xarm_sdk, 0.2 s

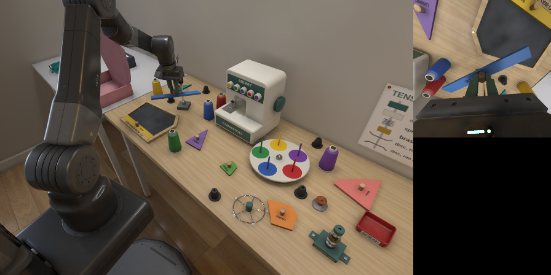R 671 166 149, 14 4 -99, -26 96 0, 17. Base. Camera -74 -506 709, 62 42 -66, 52 -85 -5
arm.set_servo_cartesian([671.3, 165.8, 148.6, -180.0, 8.3, -164.8])
arm.set_gripper_position(129)
base.move(0.0, 0.0, 0.0)

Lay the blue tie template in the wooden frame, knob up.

arm.set_servo_cartesian([654.1, 206.5, 140.7, -180.4, 8.3, -181.3])
arm.set_gripper_position(0)
